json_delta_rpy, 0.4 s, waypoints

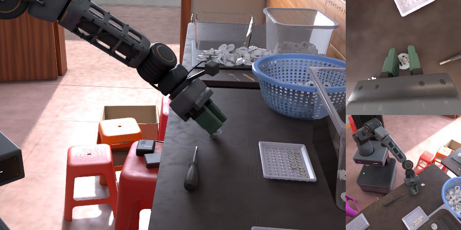R 487 523 35, 69 35 -64, 44 -90 -2, 22. Camera 1092 -147 463, -68 61 -42, 66 75 2

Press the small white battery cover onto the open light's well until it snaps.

{"arm": {"position": {"x": -0.6, "y": -0.6, "z": 10.3}, "grip": 0.35}}
